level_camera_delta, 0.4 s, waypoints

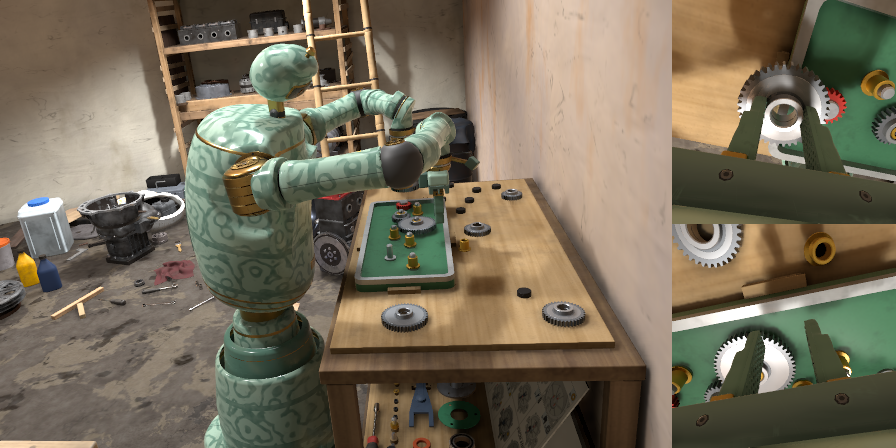R 196 528 1342, -1 100 0, -10 0 -99, 38. L 143 512 1605, 0 100 1, -11 1 -99, 33. Base. Camera 617, -4 36 93, 99 11 0

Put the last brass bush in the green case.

R545512449500502500500 L502495467499503500490 B500500500
